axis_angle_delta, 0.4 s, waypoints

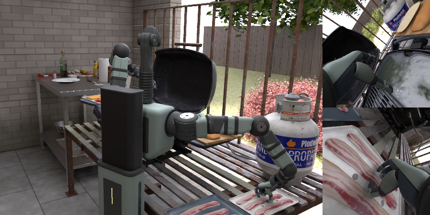R 372 -474 7, 0 0 -100, 38 93 0, 23, tips 13 14 91, 13 64 91, 5 37 62, -8 34 55. L 443 300 442, 14 -11 -98, -75 64 -18, 81, tips 13 10 103, 18 -89 104, 3 -89 105, -11 -90 102. Base. Camera -989 -835 772, 79 57 -24, 59 -81 2

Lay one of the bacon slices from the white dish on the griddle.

right position: 0.0 0.0 -0.6; rotation: -0.85 -0.52 -0.01 0.1; gripper: 2.7; thumb: 0.0 -0.2 0.0; index: 0.0 0.2 0.0; middle: 0.0 0.0 0.1; ring: 0.0 0.0 0.0
left position: 0.0 0.1 0.0
base: 0.0 0.0 0.0
